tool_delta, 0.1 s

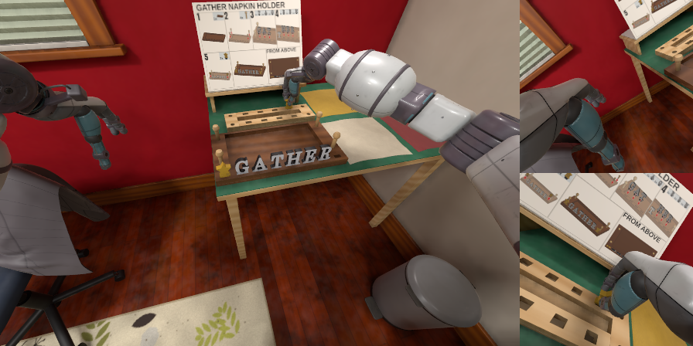R 127 390 776, -5 98 18, -24 -18 95, 10, tips 22 43 153, 30 74 154, 6 74 154. L -397 323 393, 0 100 0, 23 0 -97, 119, tips 22 14 152, 30 -130 154, 6 -130 154. Base. Camera 459, 0 75 67, 100 0 0

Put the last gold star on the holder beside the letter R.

R500501497500500500490t501508498i499495499m500497499 B500500500
